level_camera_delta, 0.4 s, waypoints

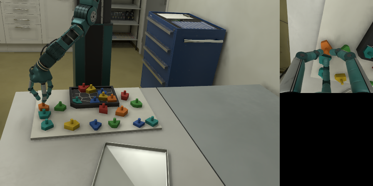R -394 613 1044, 0 100 -1, 100 0 1, 21, tips 0 -19 152, 17 10 153, -16 9 152. Base. Camera 691, 5 46 89, 99 -10 0

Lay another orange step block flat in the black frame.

R500516500500500501501t500501500i498499500m500500500
